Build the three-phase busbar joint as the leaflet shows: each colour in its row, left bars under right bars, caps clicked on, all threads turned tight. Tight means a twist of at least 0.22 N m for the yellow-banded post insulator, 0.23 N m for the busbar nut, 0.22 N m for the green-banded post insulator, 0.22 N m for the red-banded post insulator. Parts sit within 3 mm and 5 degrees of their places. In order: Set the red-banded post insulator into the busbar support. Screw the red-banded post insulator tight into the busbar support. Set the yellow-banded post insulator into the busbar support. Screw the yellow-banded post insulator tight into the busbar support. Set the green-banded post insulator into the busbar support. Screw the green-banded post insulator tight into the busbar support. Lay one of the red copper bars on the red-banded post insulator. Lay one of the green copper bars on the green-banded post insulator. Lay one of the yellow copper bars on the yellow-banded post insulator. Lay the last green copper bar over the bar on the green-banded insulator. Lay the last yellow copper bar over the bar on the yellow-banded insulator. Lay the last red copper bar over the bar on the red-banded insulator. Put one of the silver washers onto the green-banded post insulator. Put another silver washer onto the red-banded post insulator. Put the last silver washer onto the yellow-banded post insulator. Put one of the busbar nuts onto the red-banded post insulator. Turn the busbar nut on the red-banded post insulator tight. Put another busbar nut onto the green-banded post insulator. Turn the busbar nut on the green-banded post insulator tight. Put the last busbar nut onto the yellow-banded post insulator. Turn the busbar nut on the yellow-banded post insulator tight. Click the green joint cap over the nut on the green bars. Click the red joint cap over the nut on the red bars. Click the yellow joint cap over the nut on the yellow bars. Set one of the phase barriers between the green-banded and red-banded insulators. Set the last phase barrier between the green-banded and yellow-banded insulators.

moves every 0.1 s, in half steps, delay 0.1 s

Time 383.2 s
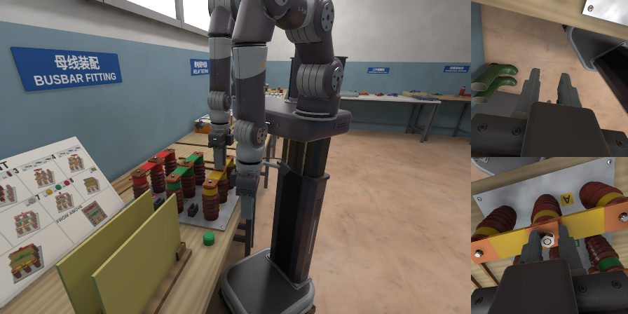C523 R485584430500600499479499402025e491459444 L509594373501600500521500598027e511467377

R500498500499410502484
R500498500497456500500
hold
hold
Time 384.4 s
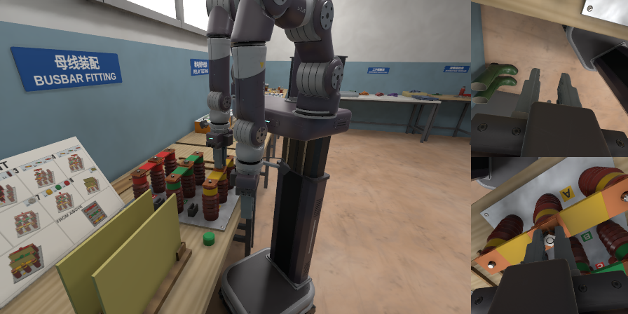C523 R486584431500600499438499422016e489458441 L509594373501600500521500598027e511467376

R498496496498622499500
R498496496497620498500
R498498496497620498500
R498498496498620499500
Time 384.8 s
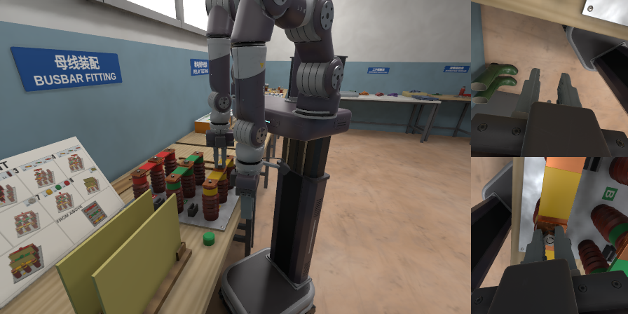C523 R486584430500600499400500498016e489458441 L509594373501600500521500598027e511467376

R498498499498620499500
R498498499497620498500
R498498499497620498500
R500496500497620498500
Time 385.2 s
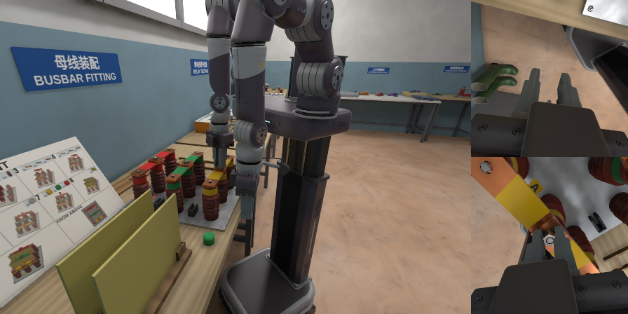C523 R485585430500600499434501575016e489458440 L509594373501600500521500598027e511467376

R500496500498620499500
R501498498498620499500
R501498498497618498500
R501496498497618498500
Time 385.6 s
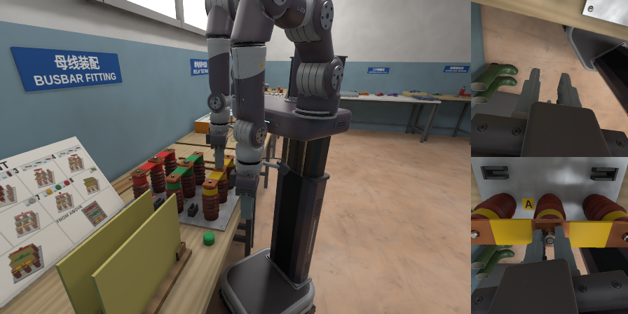C523 R485585430500600499516501599016e489458440 L509594373501600500521500598027e511467376

R501496498498618499500
R501498498498618499500
R501498498498618499500
R501496498498616499500
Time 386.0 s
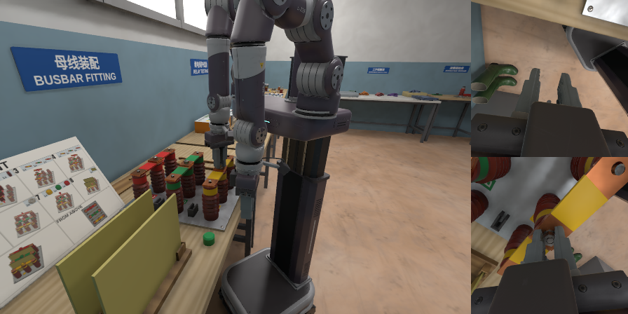C523 R485585430500600499586500551016e489458440 L509594373501600500521500598027e511467376

R501496498497592500500
R501496498497546500500
hold
hold
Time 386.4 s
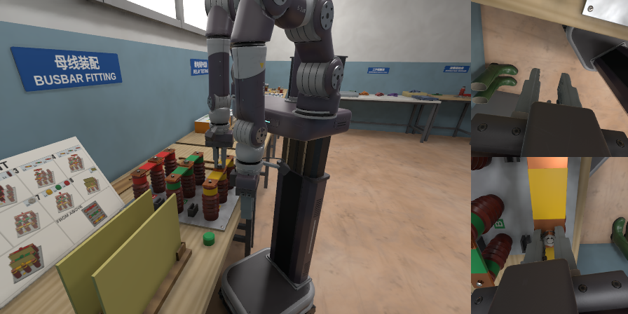C523 R485585430500600499600500490016e489458440 L509594373501600500521500598027e511467376

R501496498498500499510
R501496498497500500509
hold
R500498503
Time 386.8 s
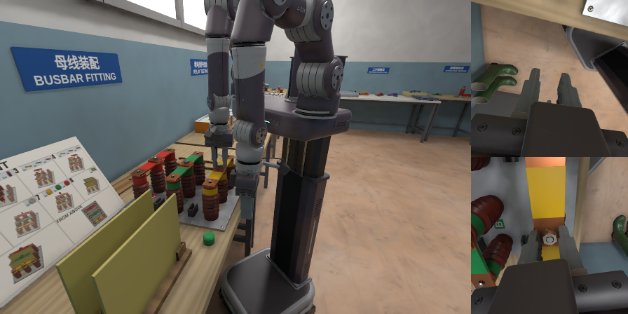C523 R485584430500600498599500489026e489458440 L509594373501600500521499598027e511467376

R500500503500492500500
R500500503500450500500
R500498503500408500500
R499498502502388501500
